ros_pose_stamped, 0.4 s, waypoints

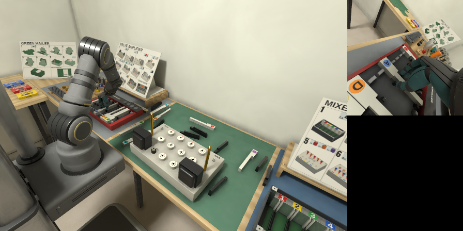R 357 334 51, -3 -1 -100, -11 99 -1, 21, tips 13 23 105, 18 55 106, 4 56 105. Base. Camera -87 -539 610, 65 51 -56, 64 -77 5
pose: {position: {x: 0.3566, y: 0.3335, z: 0.0509}, orientation: {x: 0.053, y: -0.998, z: 0.006, w: 0.015}}
gripper: {position: 0.0206}
thumb: {thumb_x: 0.0125, thumb_y: 0.0226, thumb_z: 0.1050}
index: {index_x: 0.0177, index_y: 0.0554, index_z: 0.1058}
middle: {middle_x: 0.0038, middle_y: 0.0562, middle_z: 0.1055}
base: {forward: 0.0000, left: 0.0000, turn_left: 0.000}

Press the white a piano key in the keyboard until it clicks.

pose: {position: {x: 0.3587, y: 0.3273, z: 0.0642}, orientation: {x: 0.031, y: -0.999, z: 0.030, w: 0.008}}
gripper: {position: 0.0205}
thumb: {thumb_x: 0.0123, thumb_y: 0.0218, thumb_z: 0.1050}
index: {index_x: 0.0177, index_y: 0.0553, index_z: 0.1058}
middle: {middle_x: 0.0033, middle_y: 0.0565, middle_z: 0.1055}
base: {forward: 0.0000, left: 0.0001, turn_left: 0.000}
